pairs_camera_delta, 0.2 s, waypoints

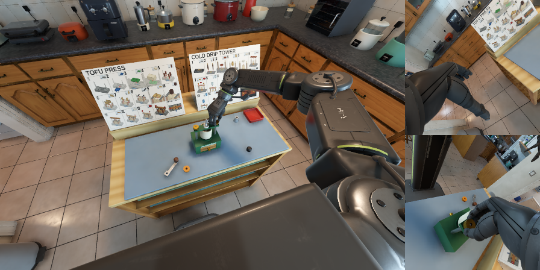R 66 -64 653, 0 58 82, -72 56 -40, 18, tips 12 24 104, 19 54 105, 5 55 105, -8 36 47, -18 35 43. L -547 124 250, 0 58 81, 29 78 -56, 81, tips 13 10 103, 18 -89 104, 3 -89 105, -11 -90 102, -24 -88 86. Base. Head -17 54. Camera 1462, 0 -58 -81

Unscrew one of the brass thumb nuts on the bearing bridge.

R: position x=-2 y=+2 z=+0 rotation rx=-0.7 ry=-9.9 rz=-13.9 grip=-15 thumb thumb_x=+1 thumb_y=+14 thumb_z=-4 index index_x=-1 index_y=-9 index_z=-3 middle middle_x=+0 middle_y=-9 middle_z=-3 ring ring_x=+0 ring_y=+0 ring_z=-1 little little_x=+1 little_y=-1 little_z=+1 | L: position x=+0 y=+0 z=+0 | base forward=+0 left=+0 turn_left=+0.0
